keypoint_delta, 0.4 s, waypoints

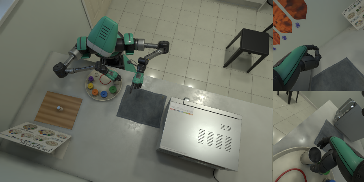R -194 1421 674, 1 100 0, 97 -1 -25, 67, tips 15 5 125, 24 87 125, 6 87 125, -10 41 58, -22 41 53. L -21 1285 520, -14 88 -45, 26 47 85, 0, tips 33 -78 95, 29 -110 121, 5 -40 64, -10 -38 59, -22 -38 54. Base. Camera 1522, 0 93 36, 100 0 0

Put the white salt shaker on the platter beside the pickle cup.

R425468459498500509502501493t500499500i500502500m500502500r500499506l502498506 L500500500t500500501i500500500m500500500r500500500l500500500 B500500500
